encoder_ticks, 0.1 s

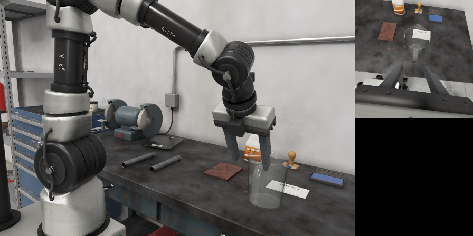R joints 72 -3 12 123 37 50 100, 335 -291 179, 52 0 -85, -3 -100 -2, 70. Torso joints 143. Camera -264 -502 397, 79 59 -19, 60 -80 3
2865,2015,2184,3446,2474,2612,3184,70,143

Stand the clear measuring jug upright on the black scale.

2846,2044,2206,3442,2438,2569,3222,70,143
